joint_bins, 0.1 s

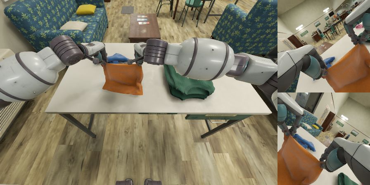R joints 95 40 -83 120 25 -72 73, 718 -2 990, 28 7 -96, 93 22 29, 0, tips 21 46 154, 32 63 155, 6 63 154. L joints 66 56 -47 122 34 -62 44, 721 204 993, 28 -7 -96, -93 23 -29, 0, tips 21 -47 153, 29 -62 155, 6 -61 154. Torso joints 473. Base. Head 0 55. Camera 192 0 1423, 57 0 -82, 0 -100 0

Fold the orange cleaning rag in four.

129 126 126 121 129 132 128 1 128 128 128 128 128 128 128 128 128 129 124 127 122 127 129 126 0 128 128 128 128 128 128 128 128 128 128 128 128 128 128 128
